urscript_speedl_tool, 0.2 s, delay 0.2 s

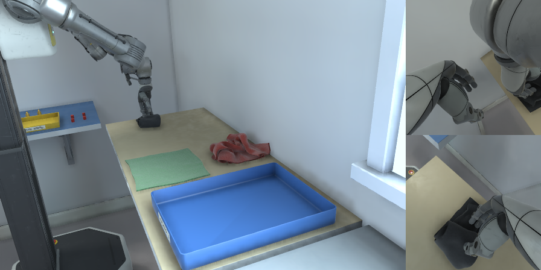R -302 522 1652, 26 80 -55, -34 61 72, 44, tips 14 21 134, 25 81 136, 6 81 136, -12 81 132. L -366 393 1796, 0 100 0, -94 0 -35, 50, tips 13 -17 134, 25 -84 135, 6 -84 136, -11 -84 131. Base. Camera 571, -2 37 93, 100 6 0

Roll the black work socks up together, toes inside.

speedl(in_tool([-0.004, -0.051, -0.035, -0.68, -0.03, 0.01]), a=5) # right
rq_move(147) # right
set_thumb([0.000, 0.000, 0.000]) # right
set_index([0.000, 0.000, 0.000]) # right
set_middle([0.000, 0.000, 0.000]) # right
set_ring([0.000, 0.000, 0.000]) # right
speedl(in_tool([0.000, 0.000, 0.000, 0.00, 0.00, 0.00]), a=5) # left
rq_move(132) # left
set_thumb([0.000, 0.000, 0.000]) # left
set_index([0.000, 0.000, 0.000]) # left
set_middle([0.000, 0.000, 0.000]) # left
set_ring([0.000, 0.000, 0.000]) # left
set_base([0.000, 0.000, 0.00])
